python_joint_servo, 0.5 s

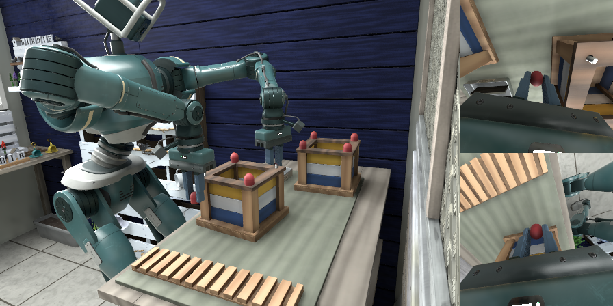R joints 105 39 -116 123 -90 70 -1, 362 -138 131, 1 0 -100, -99 13 -1, 24. L joints 100 34 -112 99 95 -73 39, 466 143 130, 0 1 -100, -40 -92 -1, 24. Torso joints 291. Base. Camera 820 -773 451, -47 84 -27, 88 47 -6
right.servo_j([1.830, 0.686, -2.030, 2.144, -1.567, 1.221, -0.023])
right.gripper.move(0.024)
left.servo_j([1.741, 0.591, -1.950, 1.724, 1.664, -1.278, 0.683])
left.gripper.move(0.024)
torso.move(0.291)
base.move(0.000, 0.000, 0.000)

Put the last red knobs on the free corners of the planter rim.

right.servo_j([1.911, 0.613, -1.871, 2.140, -1.393, 1.340, -1.055])
right.gripper.move(0.016)
left.servo_j([1.879, 0.478, -1.903, 1.610, 1.840, -1.389, 1.733])
left.gripper.move(0.016)
torso.move(0.293)
